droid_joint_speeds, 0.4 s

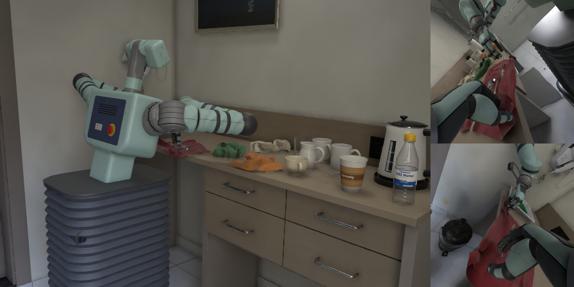R joints 87 42 -61 137 87 -86 70, 346 39 895, 1 3 -100, 37 93 3, 32, tips 13 18 104, 18 62 105, 3 62 105. L joints 42 111 -39 132 146 -44 -47, 381 260 873, 2 -8 -100, -25 96 -8, 0, tips 13 -31 106, 15 -39 104, 4 -36 105. Torso joints 147. Base. Camera -797 -1386 1259, 68 70 -20, 72 -70 2

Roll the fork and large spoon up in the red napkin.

[-0.04, 0.16, 0.20, -0.26, 0.27, 0.12, -0.54, 0.60, 0.001, -0.010, 0.000, 0.000, 0.004, 0.002, 0.000, 0.000, 0.000, 0.00, 0.02, 0.00, 0.00, 0.02, 0.00, -0.01, 1.00, 0.000, 0.000, 0.000, 0.000, 0.000, 0.000, 0.000, 0.000, 0.000, -0.003, 0.000, 0.000, 0.000]
